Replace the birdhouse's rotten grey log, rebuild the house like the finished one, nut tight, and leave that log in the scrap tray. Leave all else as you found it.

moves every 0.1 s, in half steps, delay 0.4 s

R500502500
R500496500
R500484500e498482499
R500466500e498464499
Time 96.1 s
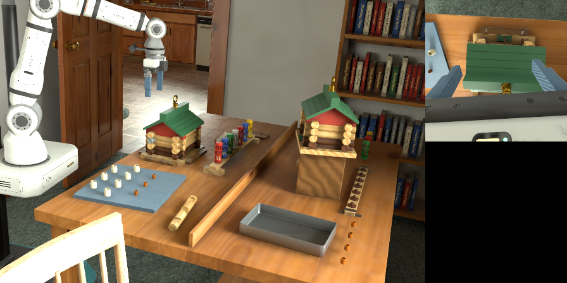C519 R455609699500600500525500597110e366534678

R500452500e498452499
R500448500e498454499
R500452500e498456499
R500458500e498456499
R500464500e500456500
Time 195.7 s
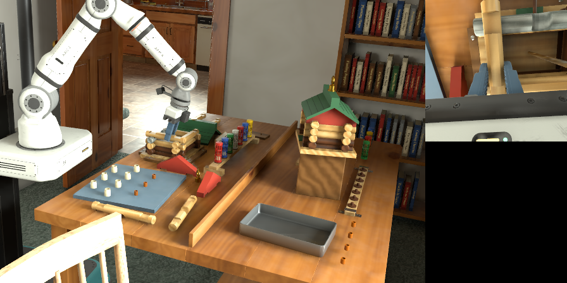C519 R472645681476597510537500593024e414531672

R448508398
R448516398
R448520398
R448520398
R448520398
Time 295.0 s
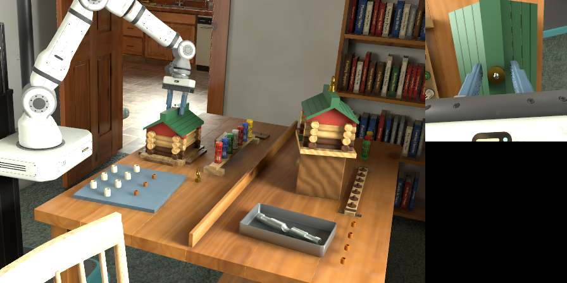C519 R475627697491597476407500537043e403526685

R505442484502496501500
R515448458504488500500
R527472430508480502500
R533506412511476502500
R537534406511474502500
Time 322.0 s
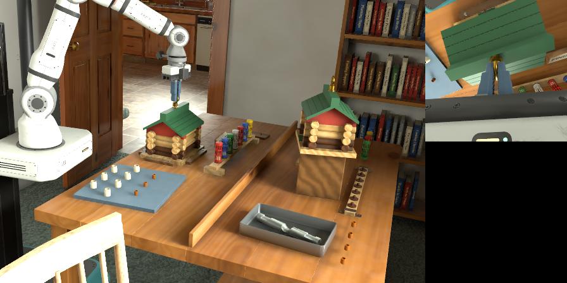C519 R475615698500600500567500574006e392520677

R498504499500618500500
R498504499500618500500
R498504499500618500500
R498504499500610500500
R498504499500572500500
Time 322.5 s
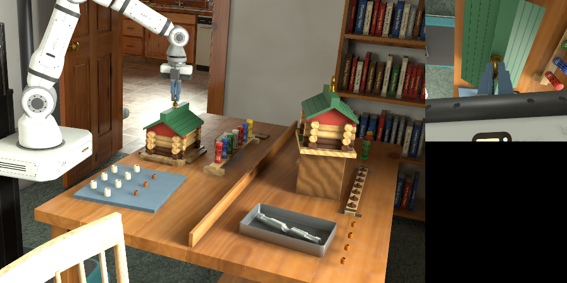C519 R475615698500600500598500481006e392520677

hold
hold
R498502499500500500500
hold
R498502499500500500538
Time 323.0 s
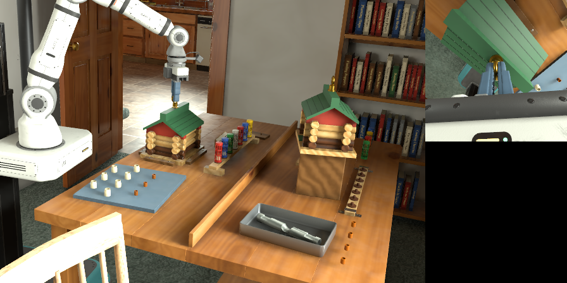C519 R475615698500600500545500410006e392520677

hold
hold
R500502500
hold
hold
hold
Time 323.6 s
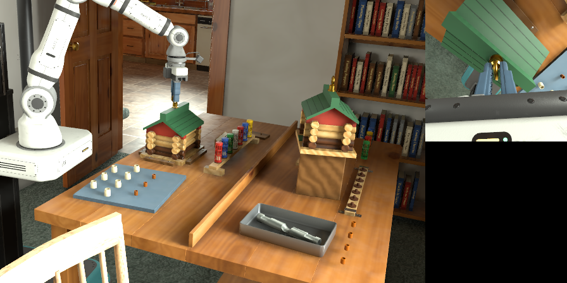C519 R475615698500600500542500409016e392520677

hold
R500502500500492500500
R500502500500454500500
R500502500500412500500
R500502500500388500500
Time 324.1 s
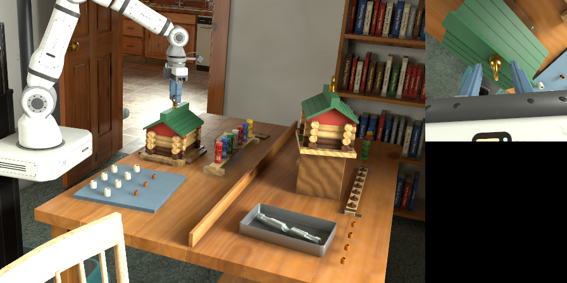C519 R475615698500600500542500409044e392520677

R500502500500384500500
R500502500500382500500
R500502500500382500500
R500502500500382500500
R500502500500384500500
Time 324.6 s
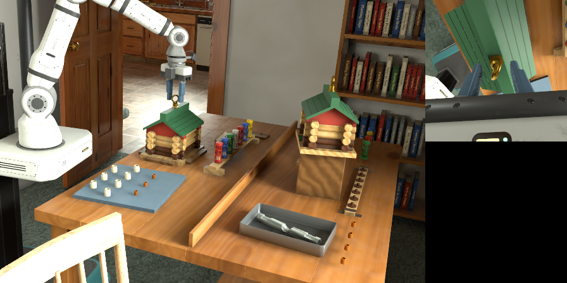C519 R475615698500600500587500450044e392520677

R500502500500384500500
R500502500500384500500
R500502500500382500500
R498502499500382500500
R498502499498382499500
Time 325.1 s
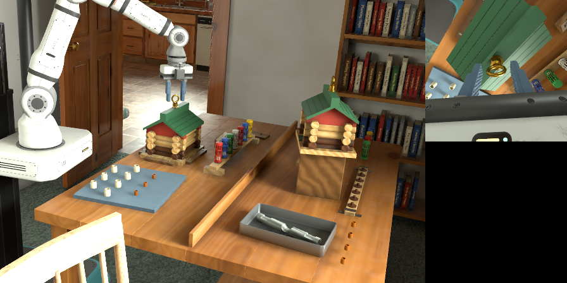C519 R475615698500600500588500548044e392520677

R500502500498384499500
R500502500500384500500
R500502500500382500500
R500502500500382500500
R500502500500382500500
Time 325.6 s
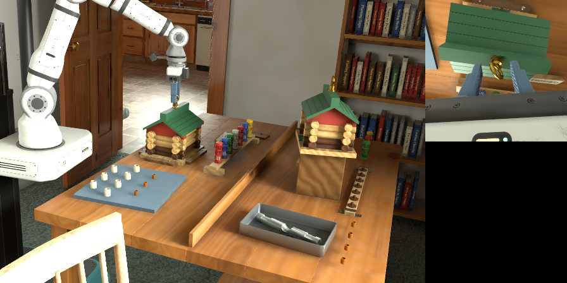C519 R475615698500600500503500600044e392520677

R500504500500384500500
R500502500498384499500
R500502500498384499500
R500502500500382500500
R500502500500382500500
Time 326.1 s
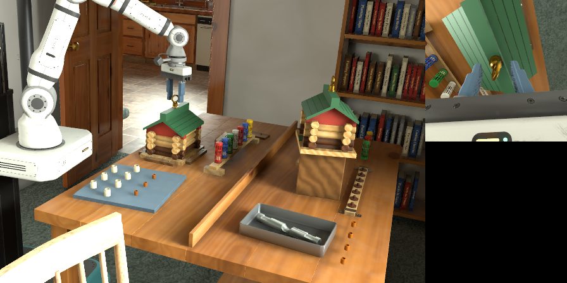C519 R475615698500600500416500554044e392520677

R500502500500382500500
R499502502498384499500
R500502500500384500500
R500502500500382500500
R500502500500390500500
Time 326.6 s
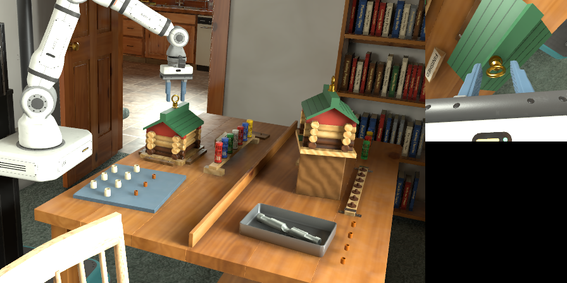C519 R475615698500600500410500456044e392520677

R500502500500428500500
hold
hold
hold
R498502499500500500460
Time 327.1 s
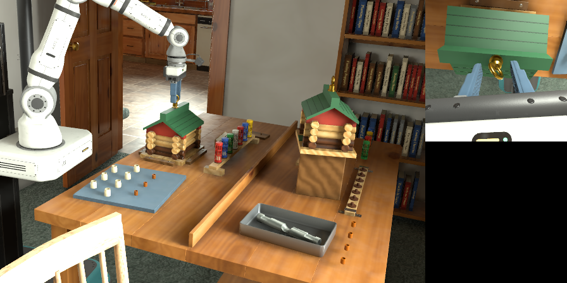C519 R475615698500600500486500401044e392520678

R498502499500500500460
R500502500500500500460
R500502500500500500467
hold
hold
hold
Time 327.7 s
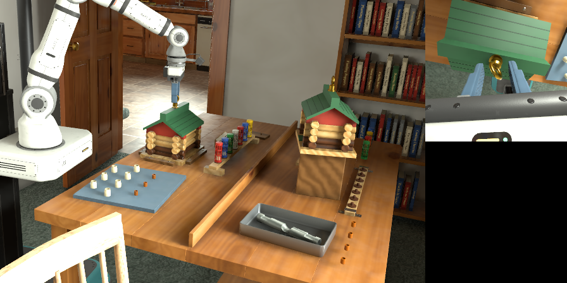C519 R475615698500600500492500400033e392520677

hold
R500502500500524500500
R500502500500568500500
R500502500500604500500
R500502500500616500500
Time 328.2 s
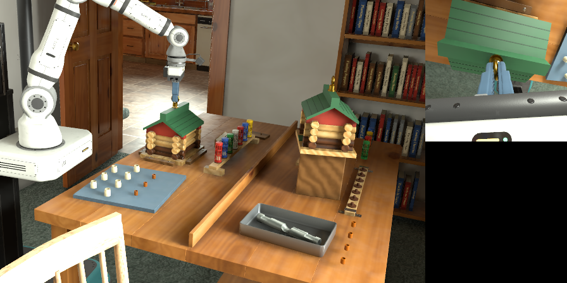C519 R475615698500600500492500400006e392520677

R500502500500616500500
R500502500500616500500
R500502500500618500500
R498502499500618500500
R498502499500618500500
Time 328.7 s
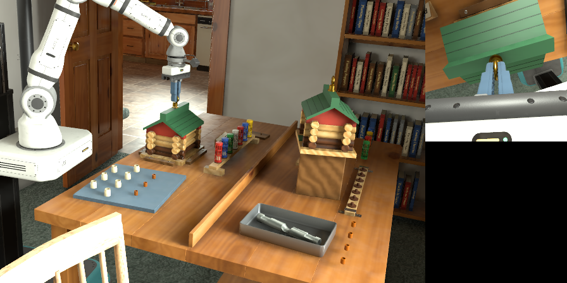C519 R475615698500600500436500423006e392520677

R498502499500618500500
R498502499500618500500
R498502499500616500500
R498502499500616500500
R498502499500618500500
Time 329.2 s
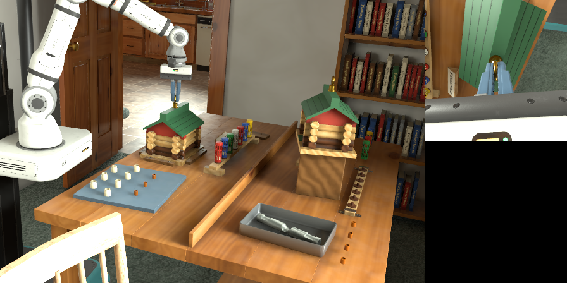C519 R475615698500600500401500515006e392520678

R498502499500620500500
R500502500501622498500
R498502499501624498500
R498504499500624500500
R496504500500624500500
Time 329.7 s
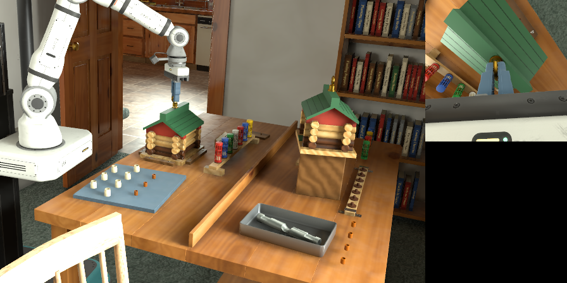C519 R475615698500600500459500591006e392520678

R494504499502624501500
R495504501502624501500
R495508501502622501500
R496508502500620500500
R496506507502586501500
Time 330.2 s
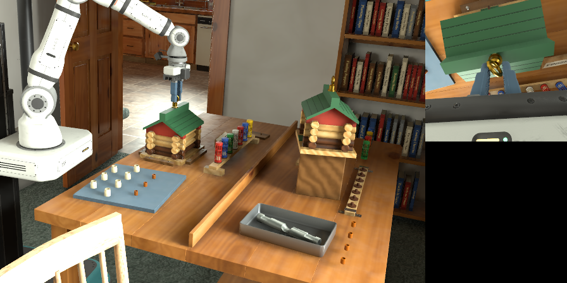C519 R476615698501600500557500582021e392520678

R498506508502540501500
hold
hold
hold
R499502502500500500500
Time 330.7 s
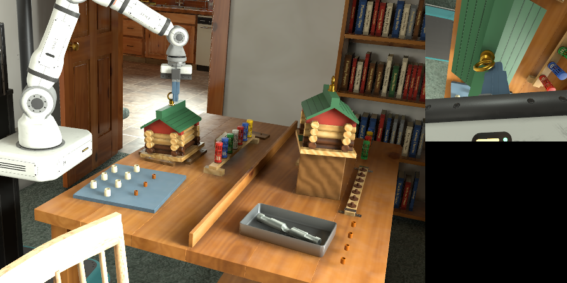C519 R475615697500600499600500499000e392520677

hold
hold
hold
hold
R500502500
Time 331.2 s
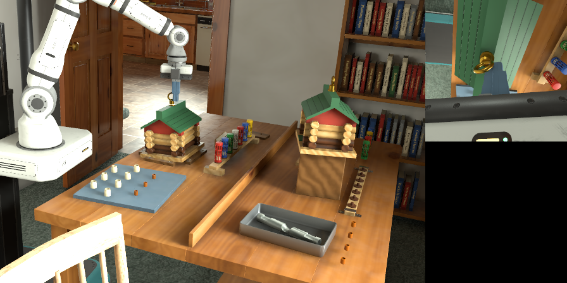C519 R476615697501600499600499494000e392520677

R505502499
R506502497
R506500497
R505500499
R508500498
R509500496
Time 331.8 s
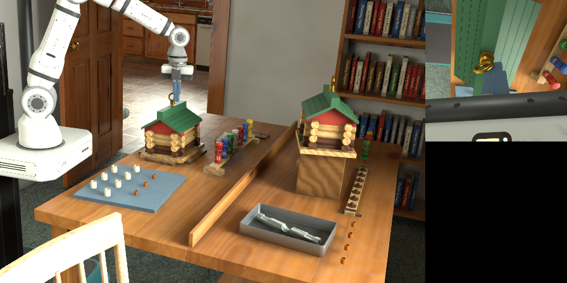C519 R477615697501600499600499493000e392520677

R508498493
R509494489
R509492484
R508478486
R506464490
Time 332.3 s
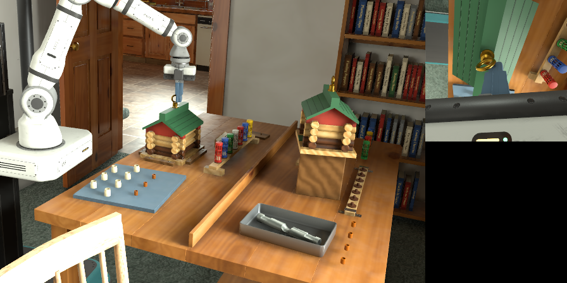C519 R479615695500600499600499494000e394521677

R503452495
R501452498
R500468500
R500488500
hold
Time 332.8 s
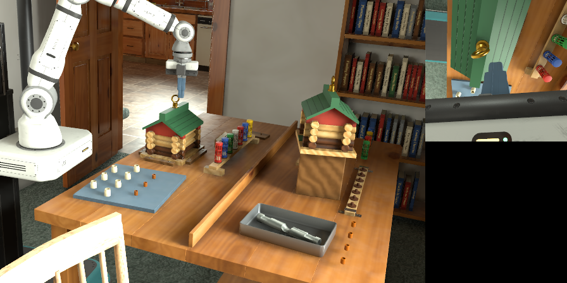C519 R481609692500600499600500494000e394521676

hold
R497500501500488500540
R496500502500474500540
R494500503500466500540
R494500503500462500540
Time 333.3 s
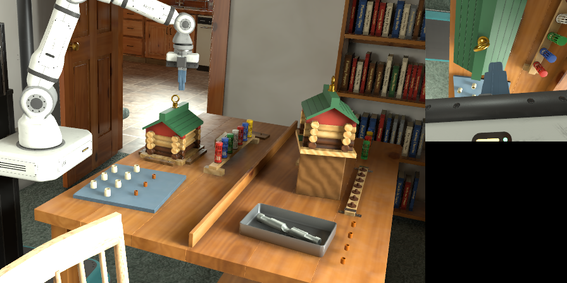C519 R481603692500600499600500494000e392520676

R494498503500460500535
R493498505499460502500
R493498505499462502500
R494498503500462500500
R495498501500460500500
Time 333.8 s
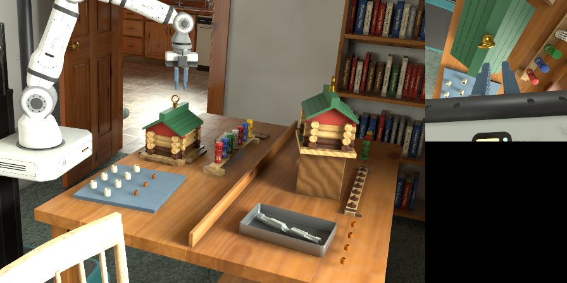C519 R480602693501600499598499519022e391520676

R494498503500460500500
R495500504500462500500
R494500503500462500500
R494498503500460500500
R494498503500460500500
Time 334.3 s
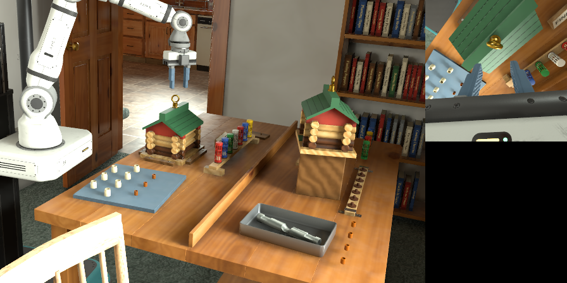C519 R478601694500600499586500552044e390519676

R494498503500462500500
R494500503499462502500
R494500503499462502500
R494500503500460500500
R494498503502460501500
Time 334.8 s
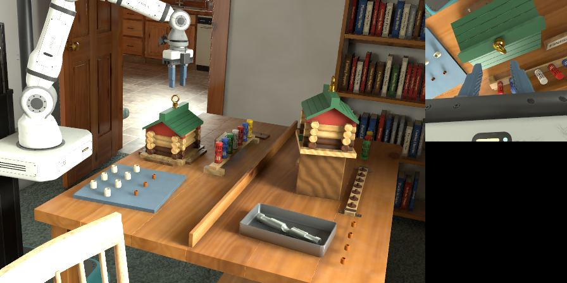C519 R476600695501600499563500578044e388519676

R493498505502462501500
R494498503500462500500
R494498503500462500500
R494498503500460500500
R494498503500460500500
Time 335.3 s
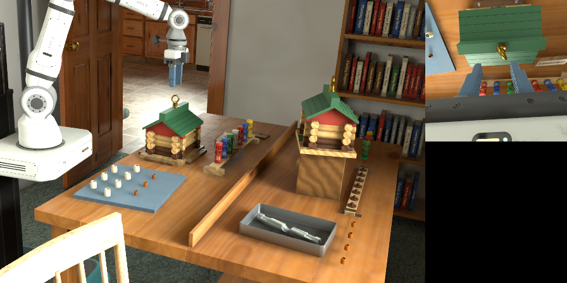C519 R475600696500600500532500595044e387518676

R494498503500462500500
R494498503500462500500
R494500503500462500500
R494500503500462500500
R494498503500464500500
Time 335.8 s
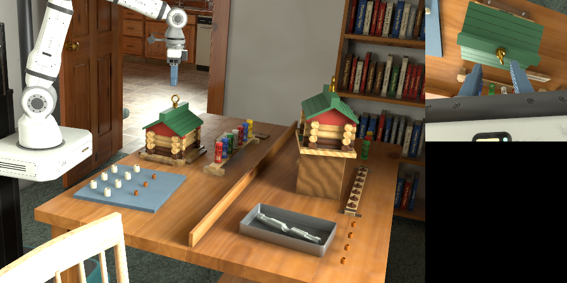C519 R473599696500600500498500600044e385518676

R494500503500470500500
R496502502500482500500
hold
hold
hold
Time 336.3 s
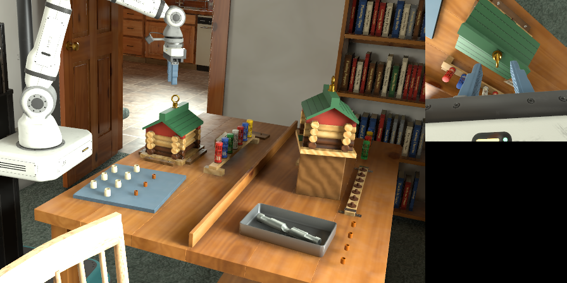C519 R472598697500600500466500594044e384518676

R504506500500510500500
R508510502500520500500
R511516504500528500500
R512522507500532500500
R510538506500530500500
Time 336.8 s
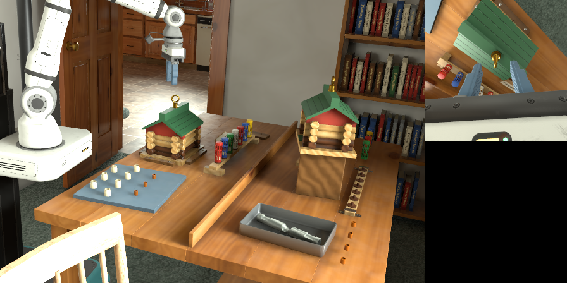C519 R471598697500600500461500592044e383517675

R510552503500526500500
R506560501
R502556501500506500500
R499546502
R498532499
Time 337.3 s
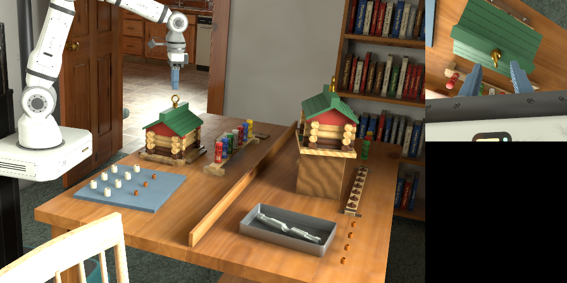C519 R474604699500600500485500599044e387519677

R500518500
R500508500
hold
hold
R500500500500500500460
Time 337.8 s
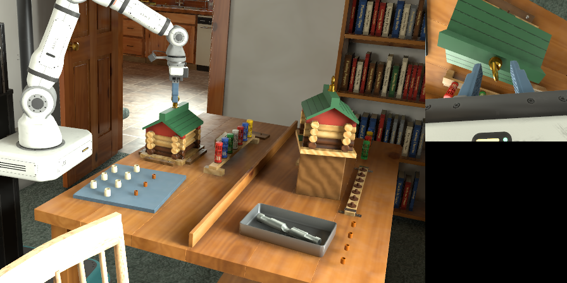C519 R474615699500600500490500599044e391520678

R500500500500500500460
R500502500500500500460
hold
hold
hold
hold
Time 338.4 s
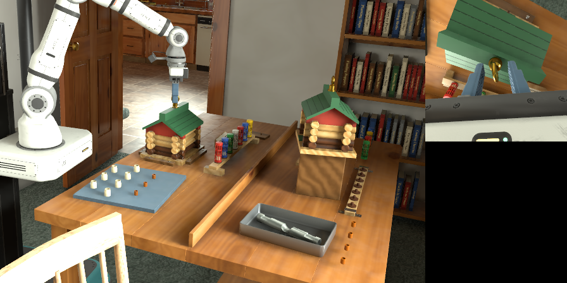C519 R475615699500600500490500599032e392520678

hold
hold
hold
hold
hold
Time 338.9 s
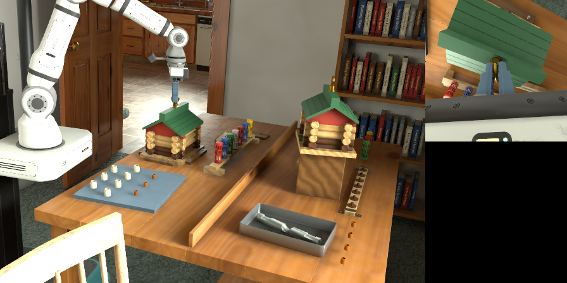C519 R475615698500600500489500599007e392520678

hold
hold
R499502502500524500500
R499502502500540500500
R499502502500534500500
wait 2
R501502503500506500533
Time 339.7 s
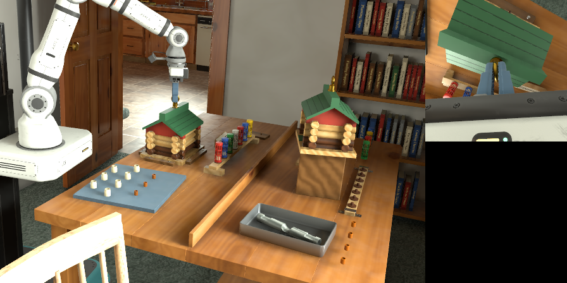C519 R475615698500600500492500600008e392520678

hold
hold
R499502502
hold
hold
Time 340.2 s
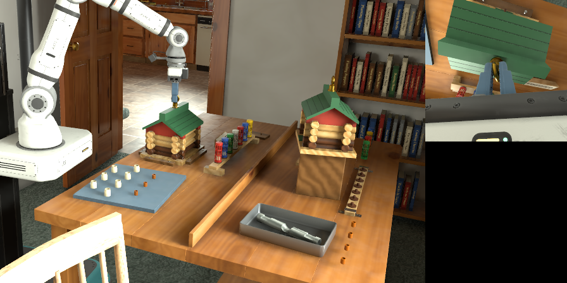C519 R475615698500600500504500600010e392520678

hold
hold
R500498500
R500480500
R500456500
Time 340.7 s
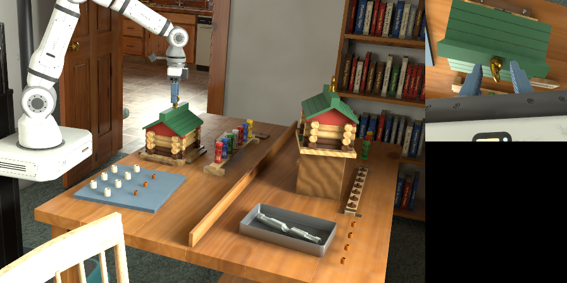C519 R475615699500600500507500600043e392520678

R497432498
R489420498
R466416494
R437424489
R408446483
R393470481
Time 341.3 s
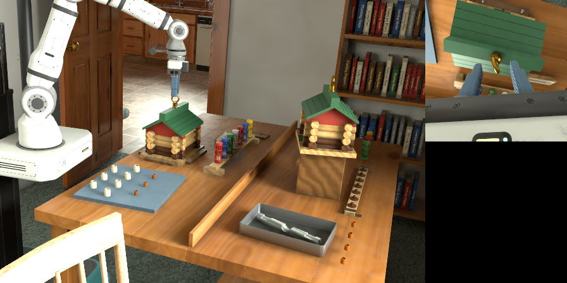C519 R474607699500600500507500600043e389519677

R389484479
R392488479
R411490483
R437494489
R468498495
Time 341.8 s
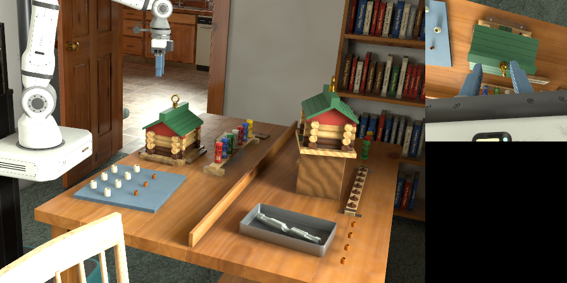C519 R457591696500600500507500600043e369515672

R489502498
hold
hold
hold
hold
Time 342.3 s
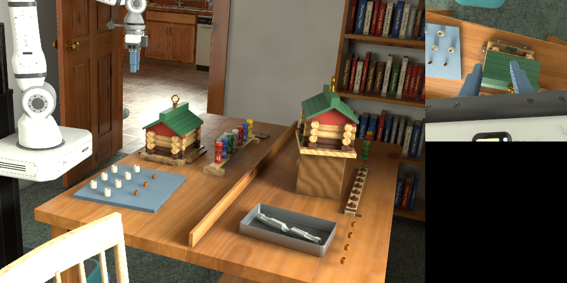C519 R438588692500600500507500600043e349515667

hold
hold
hold
hold
hold
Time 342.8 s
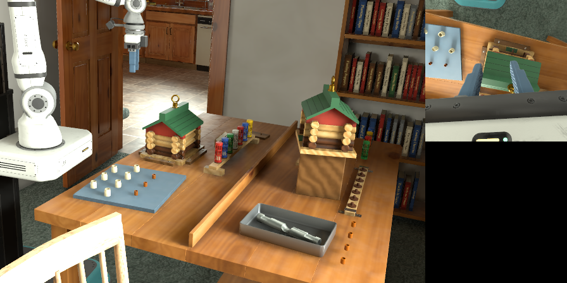C519 R438588692500600500507500600043e349515667

hold
hold
hold
hold
hold
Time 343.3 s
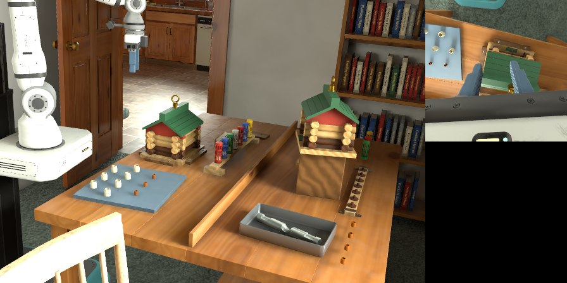C519 R438588692500600500507500600043e349515667

done
